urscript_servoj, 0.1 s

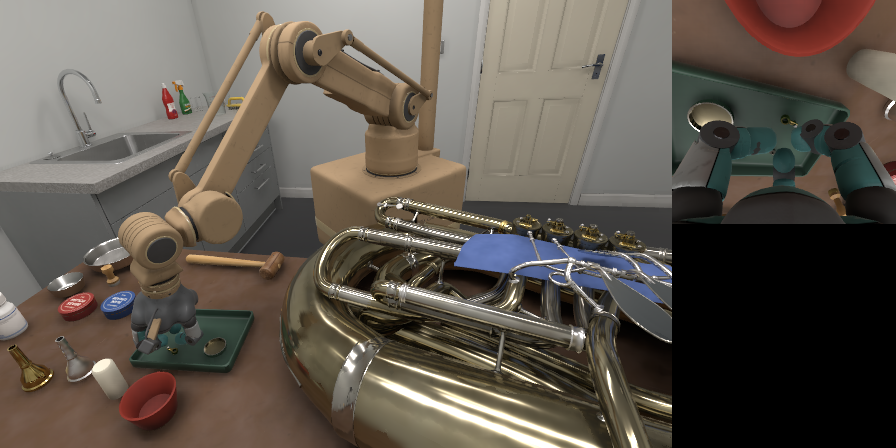R joints 73 66 134 -8 84 68, 197 -677 49, -11 -14 -98, -77 -62 17, 17, tips 0 -19 110, 16 9 111, -16 9 111. Torso joints 128. Camera 752 -616 511, -76 43 -49, 53 85 -8
servoj([1.2826, 1.1433, 2.3315, -0.1480, 1.4726, 1.1851])
rq_move(222)
set_thumb([0.000, -0.019, 0.110])
set_index([0.016, 0.009, 0.111])
set_middle([-0.016, 0.009, 0.111])
set_torso([0.128])

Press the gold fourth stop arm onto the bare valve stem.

servoj([1.2822, 1.1916, 2.3229, -0.1560, 1.5008, 1.2876])
rq_move(221)
